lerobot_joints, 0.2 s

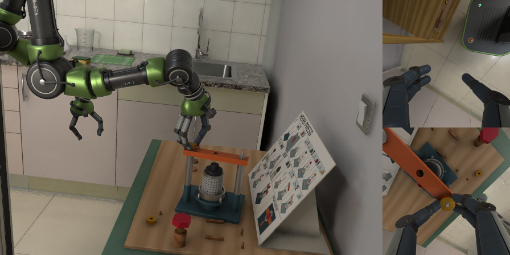R joints 20 -1 108 27 -77 137, 494 -319 1033, 0 0 -100, -92 -40 0, 18, tips 0 -17 144, 12 18 146, -12 18 146. L joints 3 -29 100 0 -97 0, 232 229 843, 24 1 -97, -97 -5 -25, 59, tips 0 39 145, 12 -37 146, -12 -37 146. Torso joints 829. Base. Camera 155 -1387 1500, 28 89 -35, 96 -26 9
{"right_j1.pos": 20.1, "right_j2.pos": -1.1, "right_j3.pos": 107.6, "right_j4.pos": 27.2, "right_j5.pos": -76.9, "right_j6.pos": 137.3, "right_grip.pos": 14, "right_thumb_x.pos": 0.0, "right_thumb_y.pos": -17.4, "right_thumb_z.pos": 144.1, "right_index_x.pos": 11.5, "right_index_y.pos": 17.6, "right_index_z.pos": 145.8, "right_middle_x.pos": -11.5, "right_middle_y.pos": 18.0, "right_middle_z.pos": 146.1, "left_j1.pos": 2.8, "left_j2.pos": -28.7, "left_j3.pos": 99.7, "left_j4.pos": -0.1, "left_j5.pos": -96.7, "left_j6.pos": 0.0, "left_grip.pos": 47, "left_thumb_x.pos": 0.0, "left_thumb_y.pos": 39.2, "left_thumb_z.pos": 145.2, "left_index_x.pos": 11.5, "left_index_y.pos": -37.4, "left_index_z.pos": 146.5, "left_middle_x.pos": -11.5, "left_middle_y.pos": -37.4, "left_middle_z.pos": 146.5, "t1.pos": 829.0, "forward.pos": 0.0, "left.pos": 0.0, "turn_left.pos": 0.0}

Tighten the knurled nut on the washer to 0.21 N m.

{"right_j1.pos": 17.5, "right_j2.pos": -3.2, "right_j3.pos": 110.1, "right_j4.pos": 16.3, "right_j5.pos": -69.7, "right_j6.pos": 155.4, "right_grip.pos": 3, "right_thumb_x.pos": 0.0, "right_thumb_y.pos": 2.6, "right_thumb_z.pos": 136.2, "right_index_x.pos": 11.5, "right_index_y.pos": 2.6, "right_index_z.pos": 140.8, "right_middle_x.pos": -11.5, "right_middle_y.pos": 2.0, "right_middle_z.pos": 140.1, "left_j1.pos": 2.8, "left_j2.pos": -28.8, "left_j3.pos": 99.7, "left_j4.pos": -0.1, "left_j5.pos": -96.6, "left_j6.pos": -0.1, "left_grip.pos": 47, "left_thumb_x.pos": 0.0, "left_thumb_y.pos": 39.4, "left_thumb_z.pos": 145.2, "left_index_x.pos": 11.5, "left_index_y.pos": -37.8, "left_index_z.pos": 146.5, "left_middle_x.pos": -11.5, "left_middle_y.pos": -37.8, "left_middle_z.pos": 146.5, "t1.pos": 829.2, "forward.pos": -0.1, "left.pos": -0.1, "turn_left.pos": 0.0}
